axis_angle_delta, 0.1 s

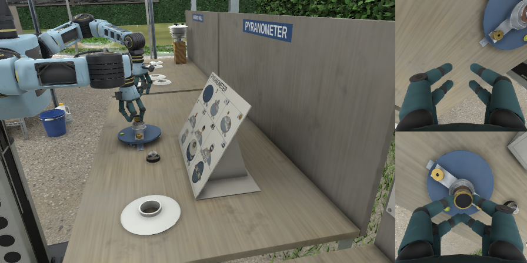R 408 10 97, 6 -3 -100, 53 -85 5, 24, tips 19 -17 128, 19 24 131, -19 5 125, -19 -4 124. L 463 201 149, 0 0 -100, -76 -65 0, 30, tips 19 24 131, 19 -23 131, -19 -23 131, -19 23 131. Base. Camera 369 -1072 498, 25 88 -41, 96 -28 -3

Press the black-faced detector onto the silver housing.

right position: 0.0 0.0 -0.7; rotation: -0.63 0.78 0.00 4.1; gripper: 0.9; thumb: 0.0 3.3 -2.0; index: 0.0 -5.4 -4.1; middle: 0.0 -3.1 -2.8; ring: 0.0 3.1 -2.7
left position: 0.0 0.0 0.0; gripper: 3.1; thumb: 0.0 -0.1 0.0; index: 0.0 0.0 0.0; middle: 0.0 0.0 0.0; ring: 0.0 0.0 0.0
